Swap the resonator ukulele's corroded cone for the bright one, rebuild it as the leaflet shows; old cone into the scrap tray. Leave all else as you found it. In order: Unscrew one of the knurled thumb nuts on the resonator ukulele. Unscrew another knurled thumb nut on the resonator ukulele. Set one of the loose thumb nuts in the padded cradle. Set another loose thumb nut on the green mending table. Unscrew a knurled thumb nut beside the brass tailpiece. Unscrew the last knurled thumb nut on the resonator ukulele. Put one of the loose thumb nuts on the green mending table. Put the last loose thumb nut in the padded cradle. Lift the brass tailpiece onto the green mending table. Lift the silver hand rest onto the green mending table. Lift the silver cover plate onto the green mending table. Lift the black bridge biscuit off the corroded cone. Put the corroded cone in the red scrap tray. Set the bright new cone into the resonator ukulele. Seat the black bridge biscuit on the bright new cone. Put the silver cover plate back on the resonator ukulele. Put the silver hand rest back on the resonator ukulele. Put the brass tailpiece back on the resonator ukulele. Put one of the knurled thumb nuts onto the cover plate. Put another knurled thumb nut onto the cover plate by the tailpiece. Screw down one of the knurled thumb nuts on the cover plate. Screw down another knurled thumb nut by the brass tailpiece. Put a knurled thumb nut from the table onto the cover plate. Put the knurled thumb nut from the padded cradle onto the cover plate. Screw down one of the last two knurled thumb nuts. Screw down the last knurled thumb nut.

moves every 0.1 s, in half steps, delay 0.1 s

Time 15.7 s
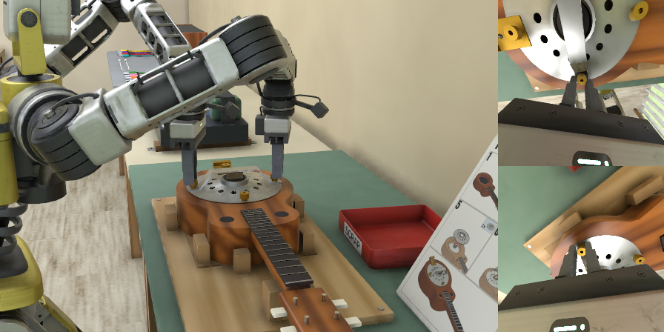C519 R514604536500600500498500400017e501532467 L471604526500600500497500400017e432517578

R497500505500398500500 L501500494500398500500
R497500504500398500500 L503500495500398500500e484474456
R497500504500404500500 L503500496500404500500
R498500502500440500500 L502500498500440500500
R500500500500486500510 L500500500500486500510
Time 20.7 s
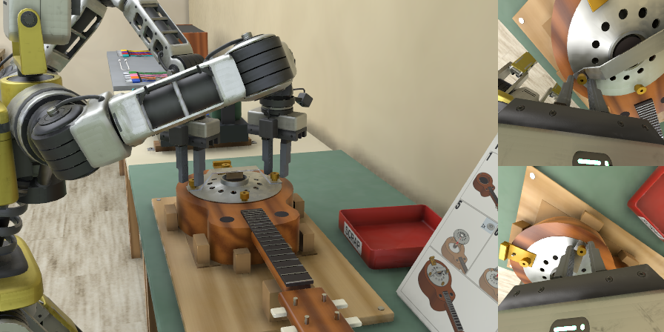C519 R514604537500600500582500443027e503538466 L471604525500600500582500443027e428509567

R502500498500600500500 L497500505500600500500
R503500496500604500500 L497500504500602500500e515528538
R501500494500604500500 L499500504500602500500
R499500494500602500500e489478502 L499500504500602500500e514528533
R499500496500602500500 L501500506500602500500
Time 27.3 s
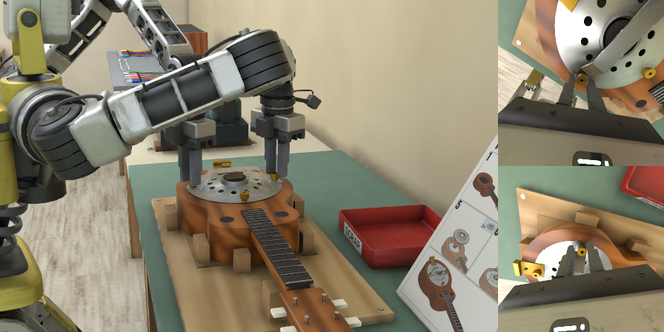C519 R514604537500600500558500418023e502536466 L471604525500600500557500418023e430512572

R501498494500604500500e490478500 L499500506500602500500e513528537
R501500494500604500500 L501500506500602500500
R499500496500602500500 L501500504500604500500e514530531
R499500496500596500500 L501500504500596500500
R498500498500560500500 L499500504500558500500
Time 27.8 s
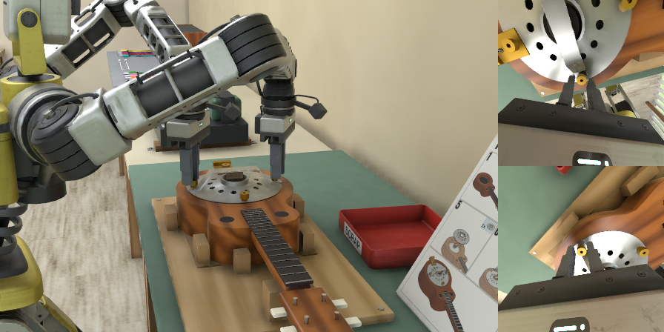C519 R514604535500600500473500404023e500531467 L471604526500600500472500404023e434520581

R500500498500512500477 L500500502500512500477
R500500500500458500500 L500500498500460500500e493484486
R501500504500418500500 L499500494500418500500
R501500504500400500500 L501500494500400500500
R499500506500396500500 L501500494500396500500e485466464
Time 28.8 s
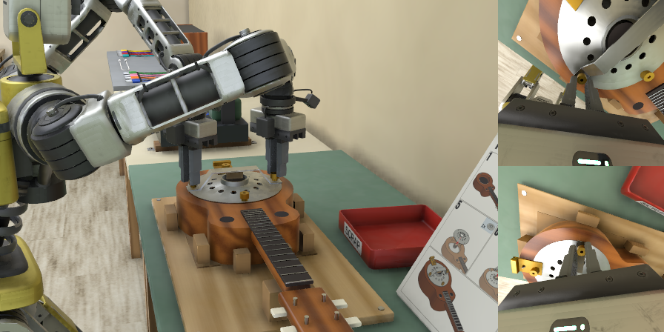C519 R514604537500600500575500434016e503537466 L471604525499600500575500434016e430512571

R500500500500486500510 L500500500500488500510
R500500498500540500507 L498500502500540500507
R503500496500582500500 L497500504500582500500e514518533
R503500496500600500500 L497500504500600500500
R503500496500604500500e491480504 L497500504500604500500
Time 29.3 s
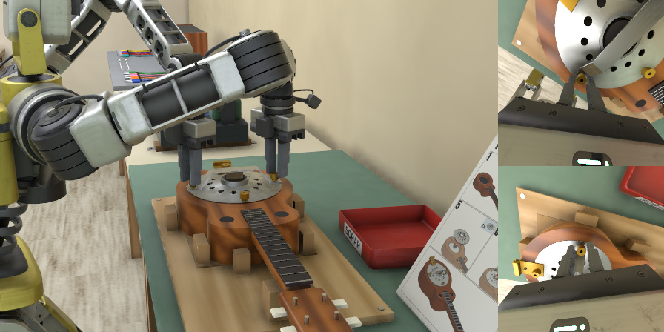C519 R514604536500600500558500418023e503537466 L471604525500600500557500418023e430512572

R503500496500604500500 L499500506500604500500e513530535
R501500494500604502500 L499500506500602500500
R499500494500602500500 L499500504500602500500
R499500496500596500500 L501500504500596500500e511528527
R498500498500560500500 L501500504500560500500
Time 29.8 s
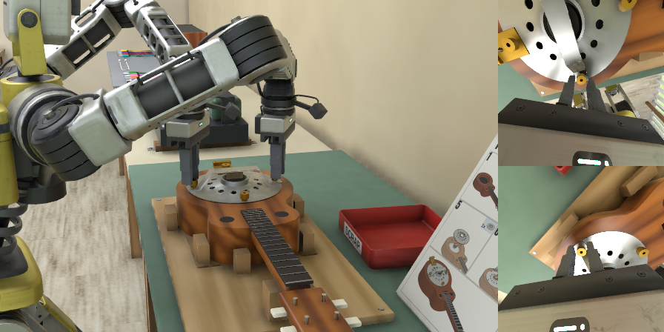C519 R514604535500600500465500407023e500532466 L471604526500600500464500407023e434521582

R500500498500514500477 L500500500500512500477
R500500502500458500500 L500500498500458500500
R501500504500416500500e506512501 L499500496500418500500e489472475
R499500506500400500500 L499500494500400500500
R499500506500396500500 L501500494500396500500
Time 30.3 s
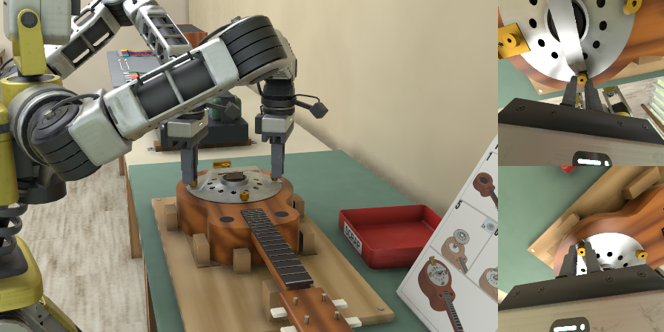C519 R514604536500600500488500401016e500532466 L471604526500600500487500401016e434520581

R497500505500396500500 L501500494500396500500e485468462
R497500505500398500500 L503500495500398500500
R495500503500398500500 L503500496500398500500e484470456
R495500503500404500500 L505500497502404500500
R498500502498440500500 L502500498502440500500
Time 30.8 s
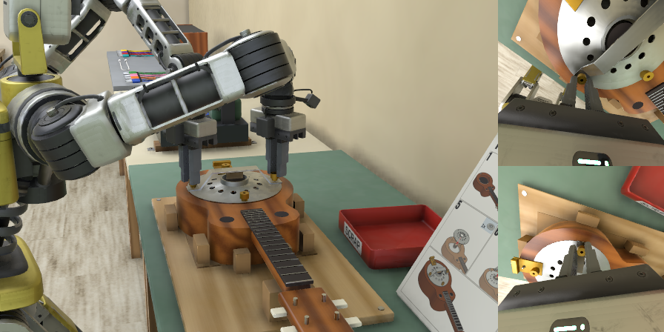C519 R514604537500600501575500434016e503537466 L471603525500600499575500434016e430512571

R498500500498486500510 L502500500500486498510
R500500498500540500507 L500500502500542500507
R503500496500582500500e494484501 L497500504500584500500e514520533
R505500497500600500500 L497500505500600500500
R503500496500604500500 L495500505500602500500
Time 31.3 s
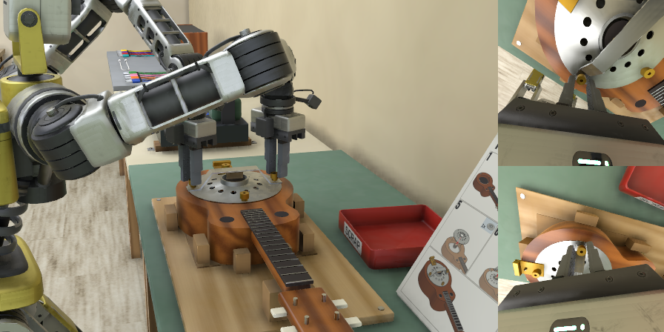C519 R514604537500600500565500424023e503537466 L471603525500600500565500424023e430512572

R503500495500604500500 L497500504500602500500e513530535
R501500494500602500500e489478502 L499500504500604500500
R499498496500602500500 L501500504500604500500
R497500495500596500500 L503500507500596500500e511528527
R498502498500560500500 L501502504500558500500
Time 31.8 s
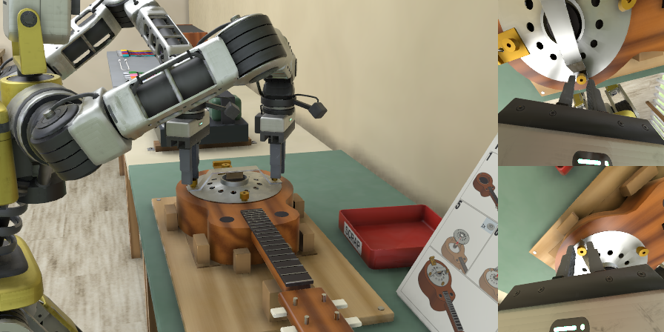C519 R514604535500600500465500406023e500531467 L471603526500600500463500407023e434521582

R500500498500514500477 L500500500500512500477
R502500502500460500500 L498500498500460500500
R501500504500416500500 L499500496500418500500e488472477
R501500504500400500500 L499500494500400500500
R499500506500398500500 L501500494500396500500
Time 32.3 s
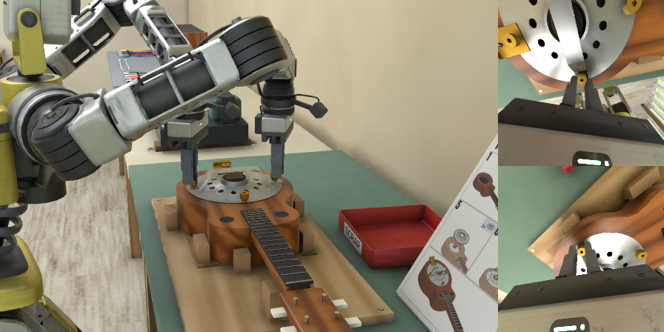C519 R514604535500600500479500402016e500532466 L471604526500600500478500403016e434520581

R499500506500396500500e506514501 L501500494500396500500e485468462
R497500505500396500500 L503500495500396500500
R497500504500398500500 L503500496500398500500
R497500504500404500500 L505500497502406500500e484474458
R498500502500440500500 L502500498502440500500
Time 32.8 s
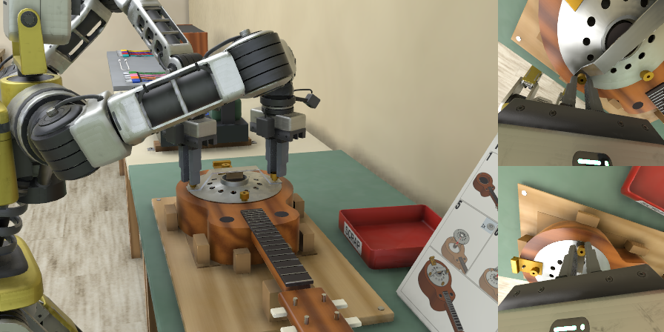C519 R514604537500600500569500428016e503537466 L471604525500600499569500428016e430512572

R500500500500486500510 L502500500500486500510
R500500498500540500507 L500500502500540500507
R502500498500584500500 L497500504500584500500
R503500496500600500500e491480504 L495500503500602500500e515524538
R503500496500602500500 L497500505500602500500
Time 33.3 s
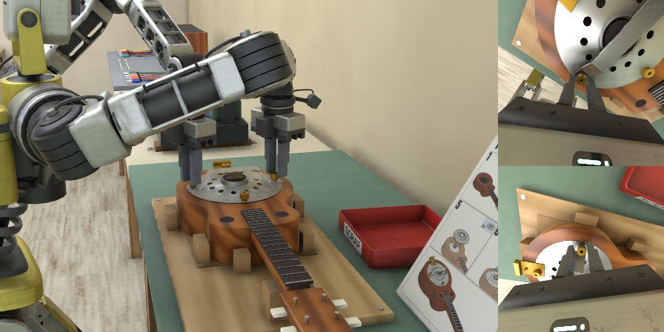C519 R514604537500600501565500424023e503537466 L471603525500600500565500424023e430513573

R501500494500604500500 L497500505500602498500
R501500494500604502500 L499500506500602500500e514530533
R501500496500602500500 L501500504500602500500
R499500496500596500500 L503500505500596500500e511528525
R498500498500560500500 L501502504500560500500
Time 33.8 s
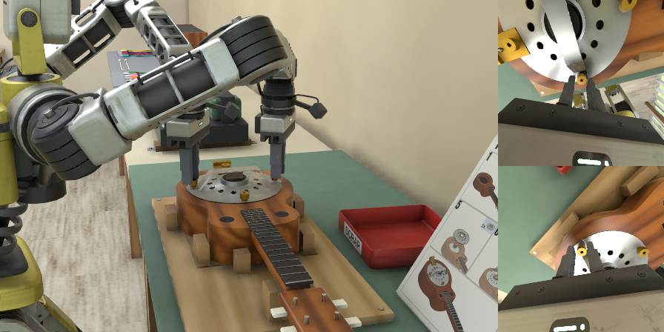C519 R514604535500600500464500407023e500532466 L471603526500600500464500407023e434521582

L500500500500520500500
hold
hold
R500500500500500500500
hold
R500500500500492500477 L500500500500492500477
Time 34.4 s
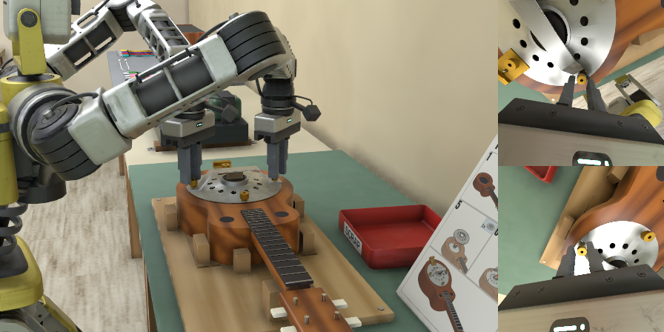C519 R514604535500600500449500414023e500531467 L471603526500600500448500414023e435523584

R500500502500456500500 L500500498500456500500
R502500502500418500500 L499500496500418500500e488474477
R501500504500402500500e506514501 L499500496500402500500
R501500504500398500500 L501500494500398500500
R499500506500396500500 L501500494500396500500e487470463
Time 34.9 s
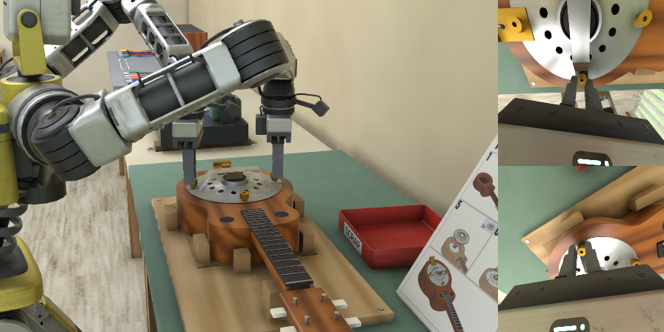C519 R514604536500600500508500400017e501533466 L471603526500600500507500400016e433519580

R499500506500396500500 L503500495500396500500
R497500505500398500500 L503500496500398500500e486472458
R497500504500404500500 L503500496500406500500
R497500504500440500500 L502500498500440500500
R500500502500486500510 L500500500500486500510
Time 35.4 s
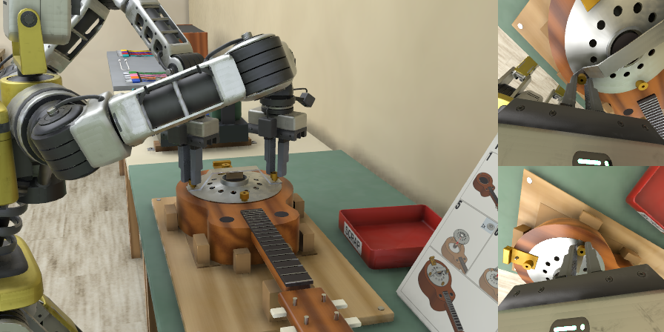C519 R514604537500600500584500446017e503538466 L471603524500600500584500445016e429511570

R502500500500540500506 L498500502500542500507
R503500496500584500500 L497500504500584500500e512520531
R503500496500600500500e492480500 L497500505500600500500
R501500494500602500500 L497500504500602500500
R501498494500604500500 L499500506500602500500
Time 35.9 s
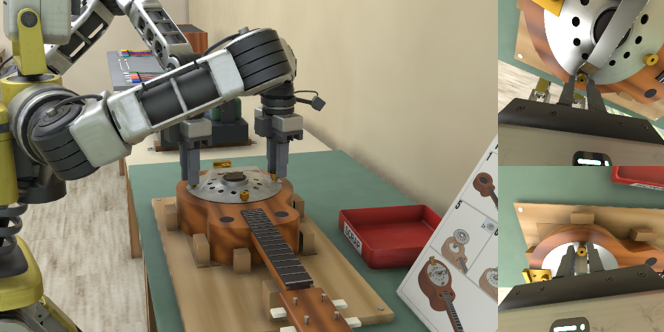C519 R514604536500600500541500409023e502536466 L471603525500600500540499408023e431514575

R501500494500604500500 L501500506500604500500e514530531
R501500496500604500500 L501500504500604500500
R499500496500596500500e489478506 L501500504500596500500
R498500498500558500500 L501502504500558500500
R498500500500512500477 L500500500500512500477
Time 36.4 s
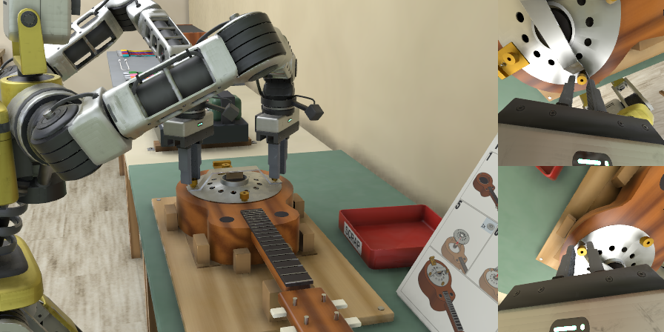C519 R514604535500600500452500412023e500531466 L471603527500600499451499413023e435523584

R500500500500460500500 L499500496502460500500
R502500502500418500500 L499500496502418500500e489470473
R501500504500400500500 L499500494500400500500
R501500504500396500500 L499500494500396500500e484466466
R499500506500396500500 L501500494500396500500
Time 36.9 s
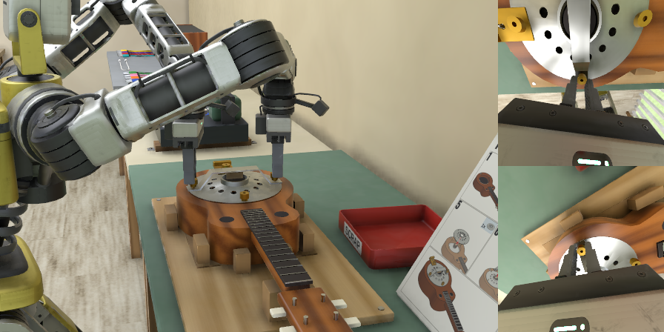C519 R514603536500600500508500400017e501533466 L471603526500600500507500400016e433519580

R499500506500398500500 L501500494500396500500
R497500505500398500500 L503500495500398500500e484470458
R497500504500404500500 L503500496500406500500
R497500504500440500500 L502500498500440500500
R500500502500486500510 L500500498502486500510
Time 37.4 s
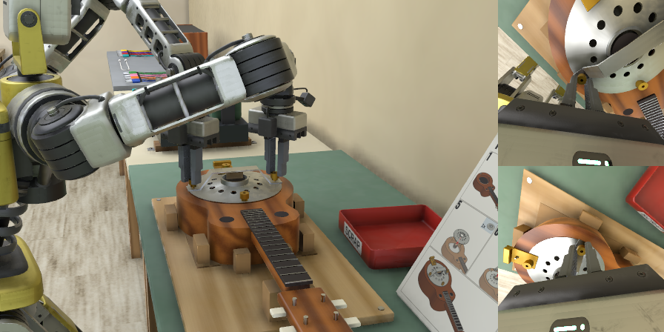C519 R514603537500600500584500445017e503538466 L471603525500600500584500445016e429511570

R502500500500540500506e496488501 L498500502500540500507
R502500498500584500500 L497500504500584500500
R503500496500600500500 L497500505500600500500e515526538
R503502495500602500500 L497500505500602500500
R501500494500604500500 L499500504500604500500e513530535
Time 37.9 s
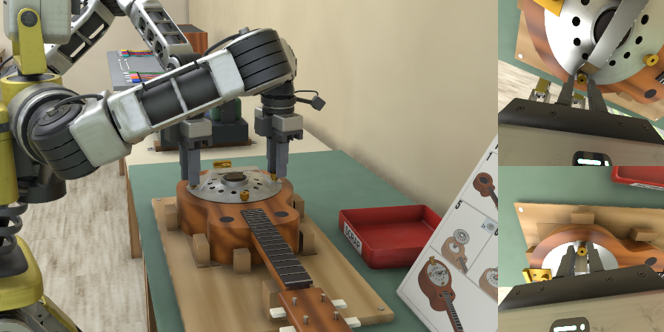C519 R514604537499600500549500413023e502536466 L471603525500600500549500413026e431514575

R499500496500604500500e489476504 L501500506500604500500
R499500496498602500500 L501500504500602500500
R499500496500596500500 L501500504500594500500
R500500498500560500500 L501502504500560500500
R500500498500514500477 L500500500500514500477e498498500
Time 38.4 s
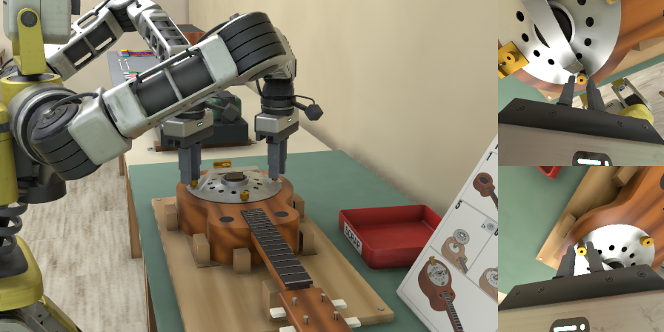C519 R514604535500600500452500412023e500531467 L471603527500600500452500413023e435523584

R500500502500460500500 L498500498500458500500
R501500504500416500500 L499500496500416500500
R501500504500398500500 L499500494502400500500e488466469
R499500504500398500500 L499500494502398500500
R499500506500398500500 L501500494500398500500e485468464
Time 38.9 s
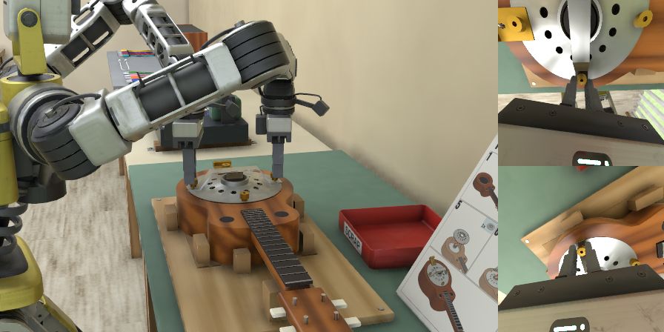C519 R514604536500600500508500400016e501534466 L471603526500600500507500400016e433519580

R497500505500396500500 L501500494500396500500
R497500505500396500500e504512501 L503500495500396500500
R495500503500404500500 L503500496500404500500
R497500504500440500500 L502500498500442500500e489482473
R500500502500486500510 L500500498500488500510
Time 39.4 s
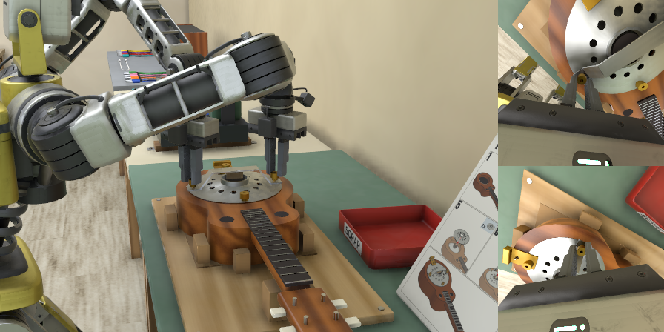C519 R514604537500600500581500441016e503538466 L471603525500600500581500441016e429512571

R500500500500540500507 L498500502500540500507
R503500496500584500500 L497500504500582500500
R505500497500602500500 L497500505500600500500e515528540
R503500495500604500500 L497500505500604500500
R501498494500602500500e490478500 L499500504500604500500e514528533
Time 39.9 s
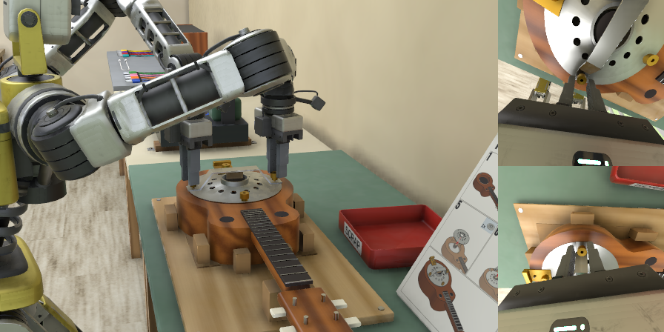C519 R514604537500600500549500413023e502536466 L471603525500600500549500413023e431515575

R501500496500602500500 L501500506500602500500
R499500494500604500500 L501500504500602500500
R499500496500596500500 L501500504500596500500e511528525
R499500496500558500500 L502500502500560500500
R498500500500514500477 L500500502500514500477
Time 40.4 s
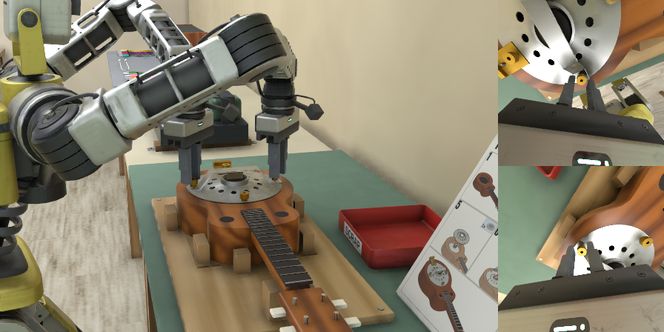C519 R514603535500600500452500412023e500531467 L471603526500600500451500413023e435523584

R502500502500460500500 L498500498500458500500
R501500504500416500500 L499500496500416500500e488472477
R501500504500400500500 L499500496500400500500
R501500506500398500500e506514501 L499500494500398500500
R499500506500396500500 L501500494500396500500
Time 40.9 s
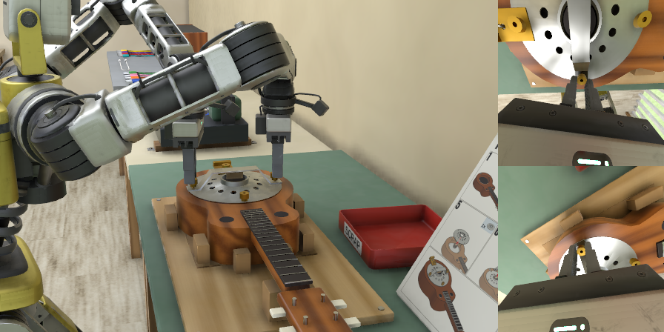C519 R514604536500600500508500400016e501534466 L471603526500600500507500400016e433519581

R499500506500396500500 L501500494500396500500e485468460
R497500505502398500500 L503500495500398500500
R497500505502404500500 L503500496500406500500e485474460
R497500504500440500500 L502500498500440500500
R500500502500486500510 L500500498500486500510
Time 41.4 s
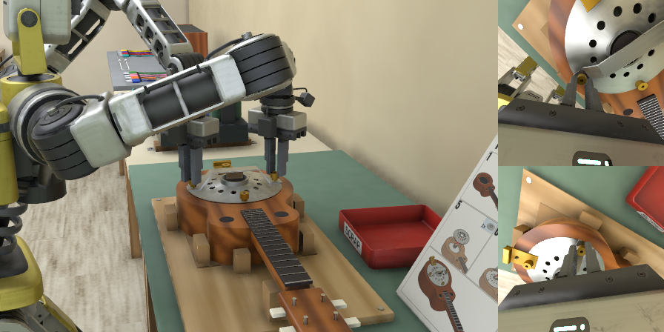C519 R514603537500600500584500446016e503538466 L471603525500600500584500445016e429511571

R502500500500540500507 L498500500500542500507
R502500498500584500500 L496500501500584500500e514522533
R503500496500600500500 L497500505500600500500
R503500495500602500500e492480498 L497500505500602500500e515530538
R501500494500604500500 L499500506500602500500
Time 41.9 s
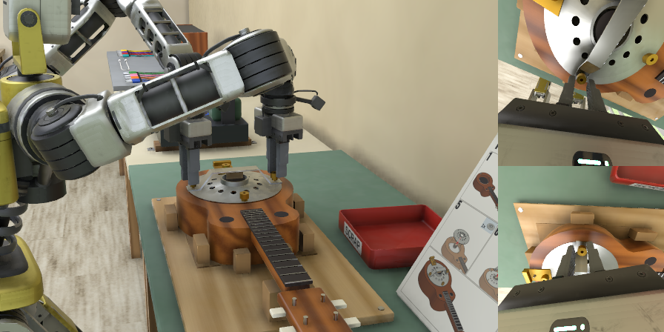C519 R514604536500600500540500409023e502536466 L471603525500600499540499408023e431515576

R499500496500604500500 L501500506500604500500e513530529
R501500496500602500500 L501500506500604500500
R499500494500596500500 L501500504500596500500
R499498496500560500500 L502500502500558500500
R500500500500520500500 L502500500500520500500
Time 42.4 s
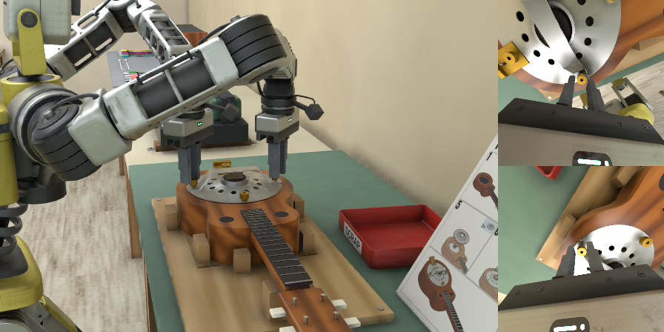C519 R514603535500600500457500410023e500532466 L471603526500600499456499410023e435524584

L500500500
hold
hold
R500500502500456500477 L498500498500456500477e493480484
R501500504500412500500 L499500496502412500500
R501500504500398500500e506514499 L499500494502398500500
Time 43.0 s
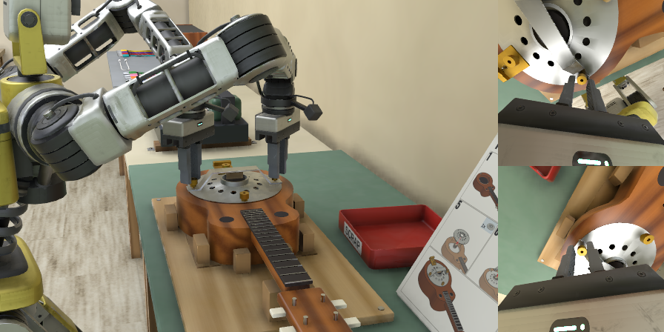C519 R514603535500600500460500408021e500532466 L471603526500600499460499408017e435523584

R501500506500398500500 L499500494500398500500
R499500506500398500500 L501500494500396500500e485466464
R497500505502398500500 L501500494500396500500
R497500505502396500500 L503500495500398500500
R497500504500404500500 L503500496500406500500e485474462
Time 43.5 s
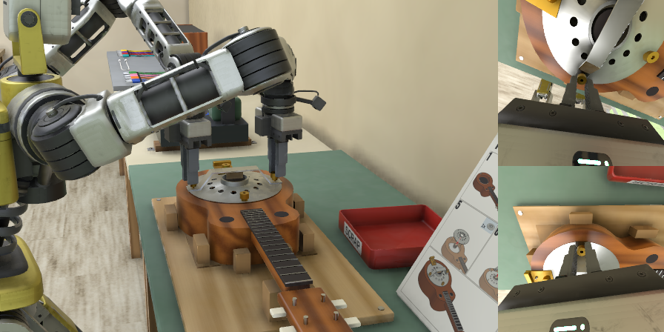C519 R514603536500600500554500416016e502536466 L471603525500600500554500416016e431514575

R497500504500440500500 L502500498500440500500
R500500502500486500510 L502500500500486500510
R500500500500540500507 L498500502500540500507
R503500496500582500500 L497500504500584500500
R503500495500600500500e492480500 L497500504500602500500e513526537
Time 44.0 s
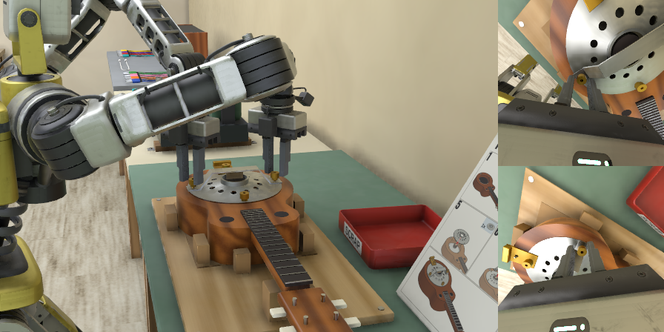C519 R514603537500600500578500437023e503538466 L471603525500600500578500437023e430512571

R503500495500604500500 L499500506500602500500
R501500494500604500500 L499500506500602500500
R501500496500604500500 L499500506500602500500e512530531
R499500496500602500500 L501500504500604500500
R497500495500596500500e489478502 L501500504500596500500e512526523
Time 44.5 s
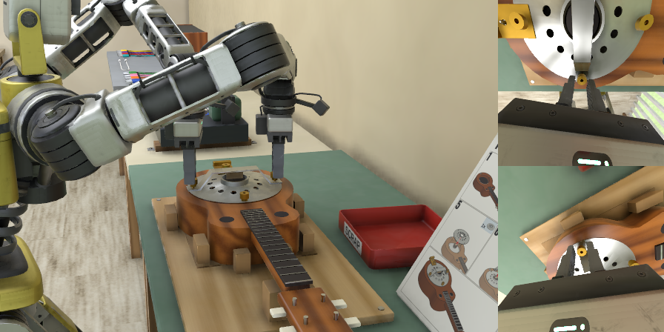C519 R514603536500600500492500400023e501534466 L471603526500600500492500400023e434520581

R501500496500560500500 L502500502500558500500
R500500500500514500477 L500500500500514500477
R500500502500458500500 L498502498500460500500
R501500504500416500500 L499500496500416500500
R501500504500400500500 L497500495500400500500e485466471
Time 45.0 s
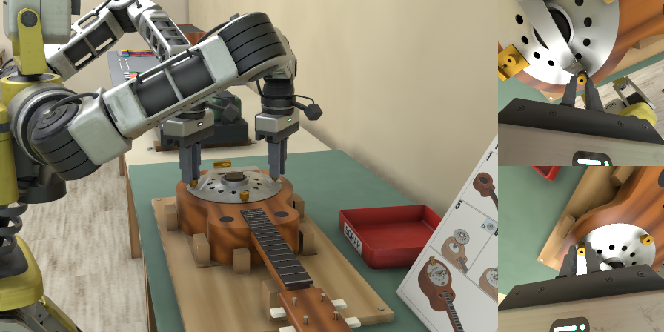C519 R514603535500600500461500408016e500531466 L471603526500600500460500408016e435523584

R499500506500398500500 L499500496500398500500
R499500506500398500500 L501500494500396500500
R499500506500396500500 L501500494500396500500e485470462
R497500504500396500500e504512499 L503500496500398500500
R495500503500404500500 L503500496500404500500
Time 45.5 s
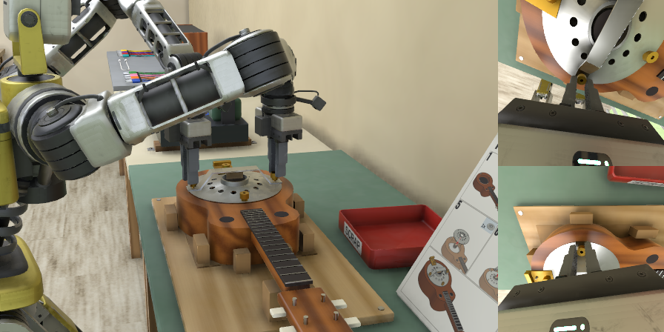C519 R514603537500600500554500416016e503537466 L471603525500600500554500416016e431515575

R498500502500440500500 L502500498500440500500
R500500500500488500510 L500500498500488500510
R500500498500546500507 L500500502500546500507e507510516
R499500496500592500500 L499500506500592500500
R499500496500610500500 L501500506500612500500e518532542
